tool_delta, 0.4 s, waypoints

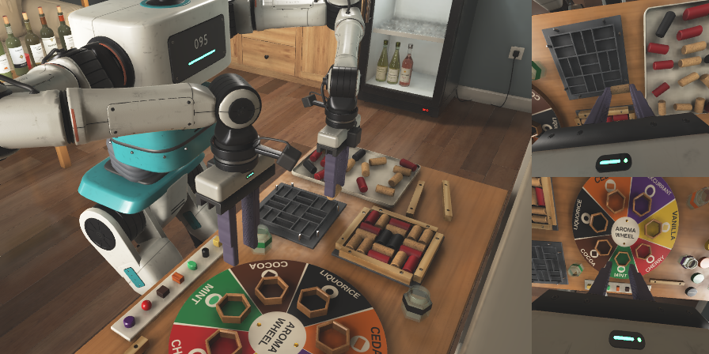R -46 501 552, 0 100 0, -59 0 -81, 40. L 157 604 879, 0 100 0, 53 0 85, 44. Base. Camera 668, -1 55 84, 100 1 0

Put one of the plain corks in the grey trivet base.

R500500500 L506481504501500500492 B500500500
